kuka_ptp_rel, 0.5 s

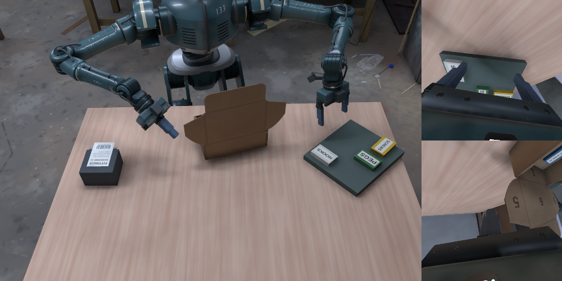R joints 74 72 -81 122 74 -32 11, 494 -187 959, 60 57 -57, -68 73 1, 0. L joints 72 69 -74 103 74 -85 55, 473 385 884, 18 8 -98, -37 93 1, 104. Torso joints 345. Base. Camera 1448 -195 1896, -69 9 -72, 20 98 -6

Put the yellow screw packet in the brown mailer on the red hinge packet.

R: PTP_REL {A1 0.09, A2 -0.01, A3 0.05, A4 -0.03, A5 0.16, A6 -0.10, A7 -0.07}
R: GRIP(0.1)
L: PTP_REL {A1 2.03, A2 -7.44, A3 -0.57, A4 -26.79, A5 -1.65, A6 6.48, A7 -12.80}
SET_torso({t1 -0.8})
